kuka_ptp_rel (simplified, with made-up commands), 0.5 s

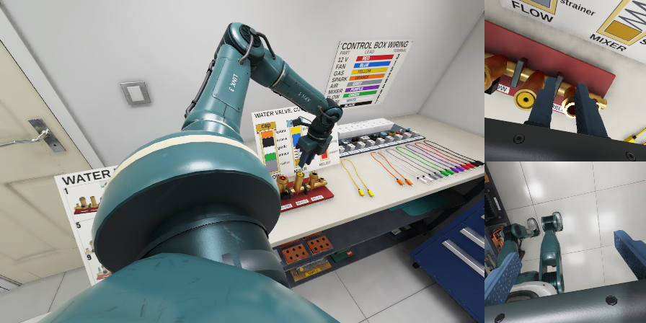R joints -6 124 35 121 -47 92 -135, 308 -280 368, 0 0 -100, 0 -100 0, 110. L joints -43 125 14 91 -69 61 -67, 444 479 133, -2 13 -99, 99 15 0, 23. Torso joints 413. Base. Head 71 38. Camera 58 81 533, 26 74 -62, 95 -33 0

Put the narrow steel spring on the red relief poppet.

R: PTP_REL {A1 0.02, A2 -0.11, A3 -0.06, A4 -0.01, A5 -0.07, A6 0.04, A7 -0.06}
L: PTP_REL {A1 35.18, A2 -8.71, A3 -31.81, A4 7.98, A5 -5.07, A6 2.66, A7 -9.37}
